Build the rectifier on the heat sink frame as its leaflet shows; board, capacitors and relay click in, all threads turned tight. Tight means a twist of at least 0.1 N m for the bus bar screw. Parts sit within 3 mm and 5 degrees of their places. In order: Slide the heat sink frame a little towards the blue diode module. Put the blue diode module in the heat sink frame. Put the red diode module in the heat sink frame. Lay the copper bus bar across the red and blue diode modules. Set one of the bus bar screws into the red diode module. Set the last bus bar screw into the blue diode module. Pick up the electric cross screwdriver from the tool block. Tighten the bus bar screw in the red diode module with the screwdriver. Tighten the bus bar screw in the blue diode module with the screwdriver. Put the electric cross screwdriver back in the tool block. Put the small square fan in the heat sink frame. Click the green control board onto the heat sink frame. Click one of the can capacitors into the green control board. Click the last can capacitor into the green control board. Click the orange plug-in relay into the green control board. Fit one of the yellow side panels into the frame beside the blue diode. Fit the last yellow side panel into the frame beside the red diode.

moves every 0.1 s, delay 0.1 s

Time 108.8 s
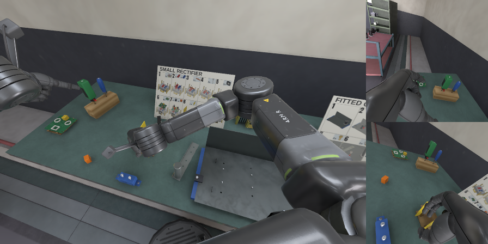C547 R452625325483599499449492586029t515525624i524569625m506569626r490540566l479539559e547566335 L402565348512565575599499484068t515510624i515397624m506457574r490460566l479461559e371559256 E484547

R465531475501487490500
R473529480501490493500
R484524488501494496500e474514488
R494515496500497498500e486512492
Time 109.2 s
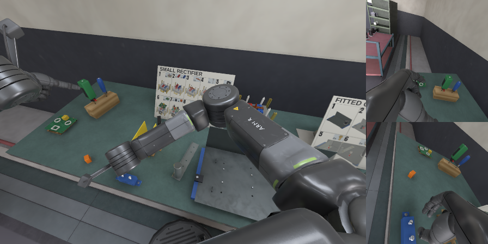C547 R439637314498600499434499575029t515525624i524569625m506569626r490540566l479539559e527570330 L402565348512565575599499484068t515510624i515397624m506457574r490460566l479461559e372560257 E484547

Re495505497
hold
hold
hold
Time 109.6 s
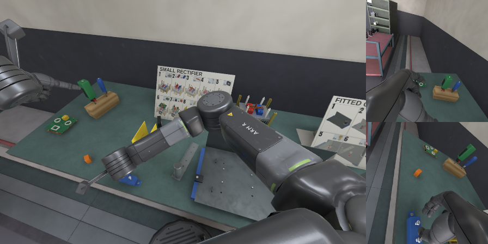C547 R437641313500600500432501573029t515525624i524569625m506569626r490540566l479539559e525573328 L402565348512565575599499484068t515510624i515397624m506457574r490460566l479461559e372560257 E484547

hold
R500501501
R500500501
hold
